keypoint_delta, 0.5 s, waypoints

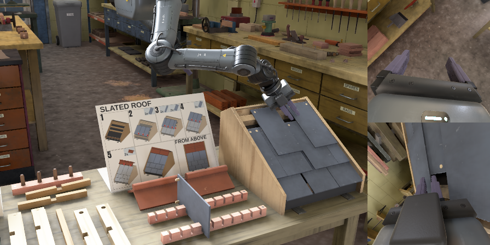R 384 457 1345, 64 75 18, -76 64 5, 16. L 62 531 2350, 66 75 -12, -44 25 -86, 94. Base. Camera 671, 0 35 94, 100 -1 0

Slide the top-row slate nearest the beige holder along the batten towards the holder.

R470486476460536503460520493 L500500500 B500500500
